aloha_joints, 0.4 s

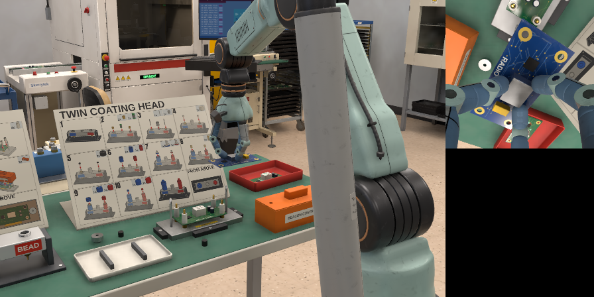R joints 22 16 92 4 63 -9, 450 -186 1015, 0 -1 -100, 97 -26 0, 28, tips 0 -21 146, 19 11 146, -20 12 146. Torso joints 227. Base. Camera -362 715 1394, 66 -70 -29, -73 -69 0
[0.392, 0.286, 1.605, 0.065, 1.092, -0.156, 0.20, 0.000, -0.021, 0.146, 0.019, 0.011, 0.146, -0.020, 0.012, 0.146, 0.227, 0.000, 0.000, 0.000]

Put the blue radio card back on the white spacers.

[0.189, 0.237, 1.686, 0.028, 1.053, 0.053, 0.09, 0.000, -0.010, 0.142, 0.006, 0.004, 0.139, -0.006, 0.003, 0.139, 0.227, 0.000, 0.000, 0.000]
